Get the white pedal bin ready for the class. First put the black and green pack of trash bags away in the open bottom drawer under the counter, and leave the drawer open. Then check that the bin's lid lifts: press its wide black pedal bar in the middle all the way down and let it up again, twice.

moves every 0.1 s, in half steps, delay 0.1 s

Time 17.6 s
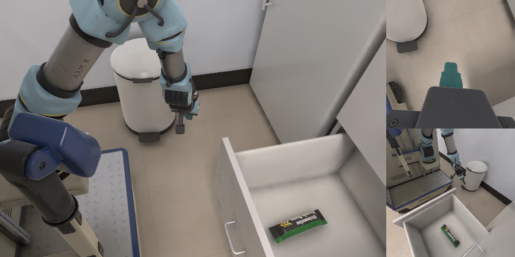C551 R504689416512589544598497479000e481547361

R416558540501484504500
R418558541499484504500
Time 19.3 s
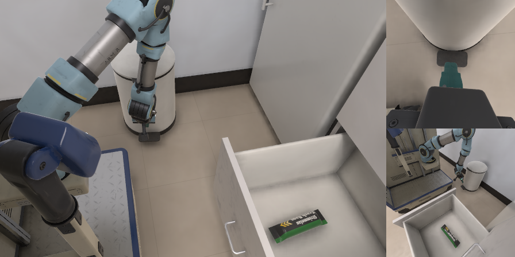C551 R463729439494589544600505505000e480583415

R500574521500498500500
R498574521
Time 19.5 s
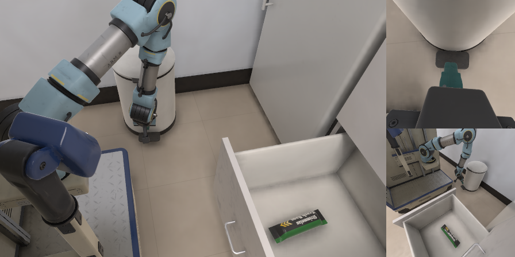C551 R463736441493589544600505506000e481590418

R499566519
R500552515500500500500
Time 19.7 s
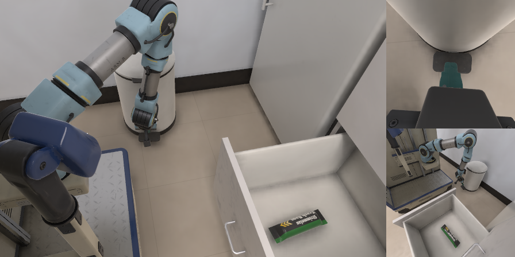C551 R463744444493590544600505506000e481598421

R499538511
R498526507
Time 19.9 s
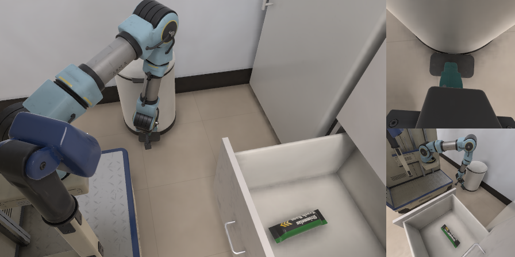C551 R463751445493590544600505506000e482605423

R499518502
R501514502
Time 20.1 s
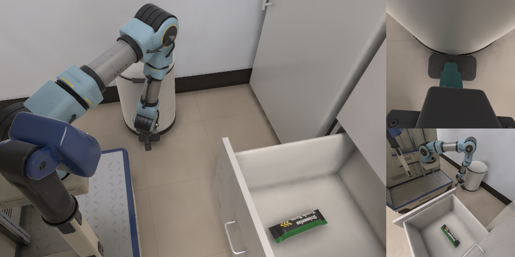C551 R463754446493590544600505506000e481608424

R500518500
R500522500
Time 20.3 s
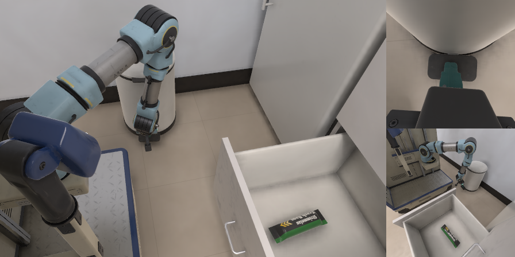C551 R463754446493589544600505506000e481608424

R500524500
R501526502
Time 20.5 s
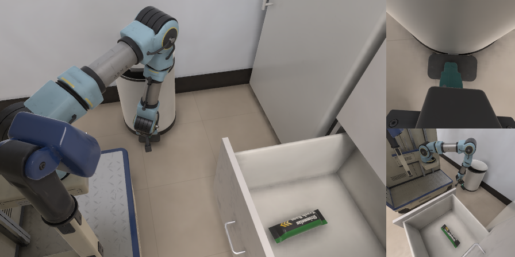C551 R463755446493589544600505506000e482610424

R501526502
R501526502
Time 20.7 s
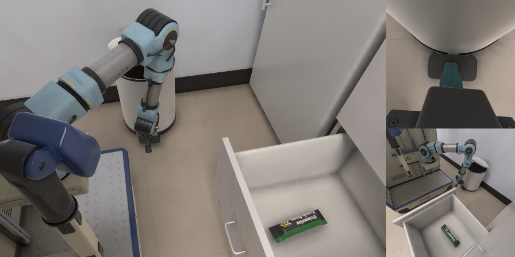C551 R463757446493589544600505506000e482611425

R501524502
R500524500
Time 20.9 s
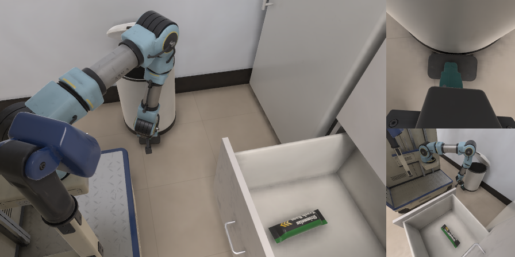C551 R463759446493589544600505506000e482613425

R500522500
R500516500
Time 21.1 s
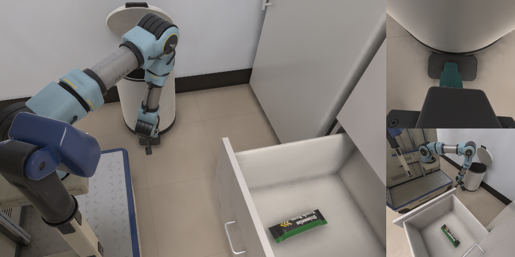C551 R463761446493589544600505506000e482615425

hold
hold
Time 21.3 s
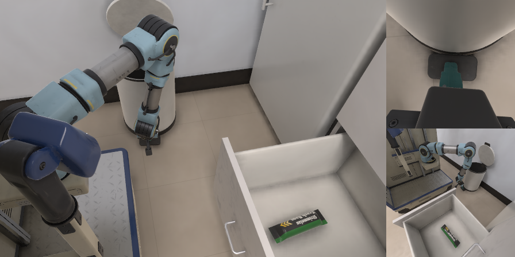C551 R463761446493589544600505506000e482616425

hold
R502502499
R502492499
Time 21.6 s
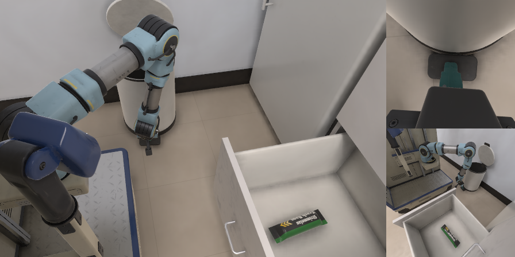C551 R463761446493589544600505506000e482616425

R500480500
R500472500
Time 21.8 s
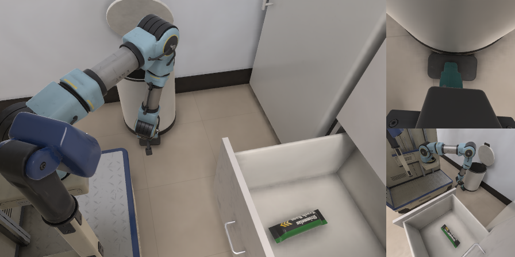C551 R463761446493589544600505506000e482615425

R500470500
R500472500
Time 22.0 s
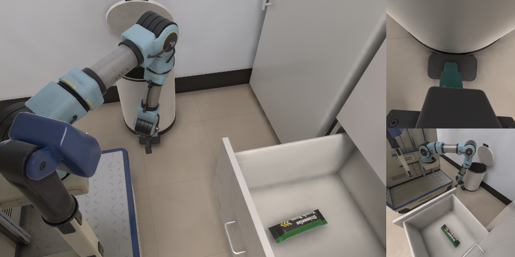C551 R463758446493590544600505506000e482612425

R500476500
R500480500
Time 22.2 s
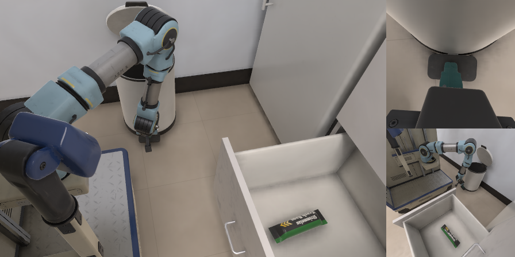C551 R463755446493590544600505506000e481609424

hold
hold
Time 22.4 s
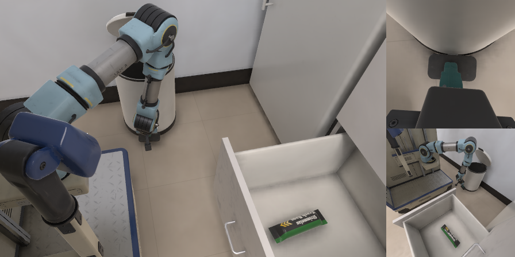C551 R463753446493590544600505506000e481607424

hold
R500498500
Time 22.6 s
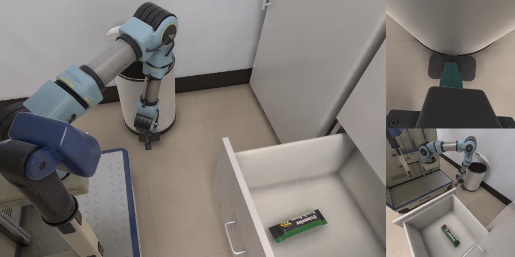C551 R463752446493590544600505506000e481606424

hold
hold
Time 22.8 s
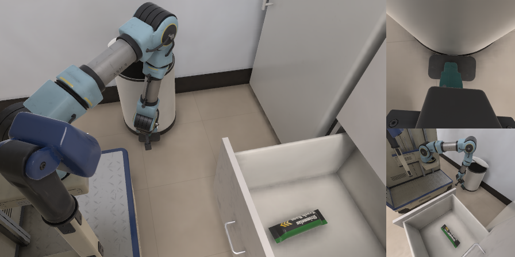C551 R463752446493590544600505506000e481606424

hold
hold
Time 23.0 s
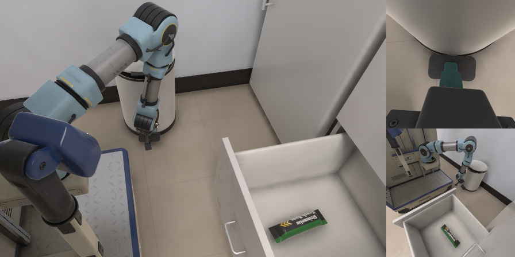C551 R463752446493590544600505506000e481606424

R500506500
R500510500
